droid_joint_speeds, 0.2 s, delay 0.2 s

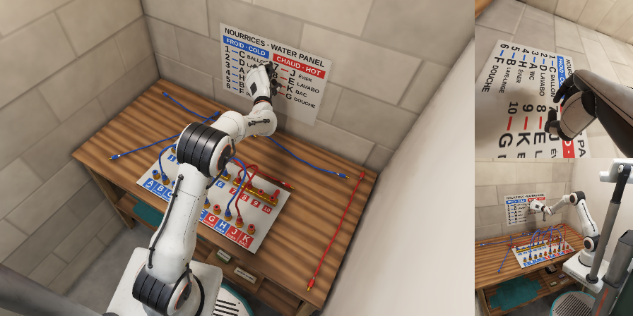R joints 13 36 95 -16 -55 -25, 911 -123 328, 88 -40 -25, 47 79 39, 9, tips 24 45 155, 25 90 157, 9 62 105, -14 57 94, -30 56 85. Torso joints 587. Base. Camera -89 -226 1124, 58 14 -80, 24 -97 0

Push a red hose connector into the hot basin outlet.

[-0.27, -0.05, 0.07, 0.54, 0.25, -0.13, 0.93, 0.000, 0.000, 0.000, 0.000, 0.000, 0.000, 0.000, 0.000, 0.000, 0.000, 0.000, 0.000, 0.000, 0.000, 0.000, 0.000, 0.000, 0.000, 0.00]
